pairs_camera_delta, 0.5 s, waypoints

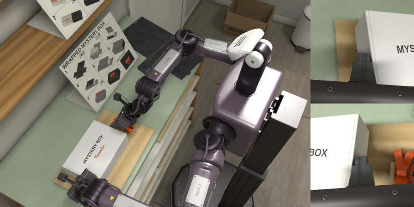R -182 99 1332, -64 47 60, 24 -62 74, 0. L -295 293 1198, -36 -1 93, 58 -78 21, 0. Base. Camera 2192, 0 -57 -82

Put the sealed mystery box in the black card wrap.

R: position x=+38 y=-58 z=+38 rotation rx=-0.8 ry=-0.6 rz=-0.2 grip=+1 | L: position x=+33 y=-71 z=+47 rotation rx=+1.0 ry=+0.7 rz=+0.7 | base forward=-1 left=+0 turn_left=+0.0
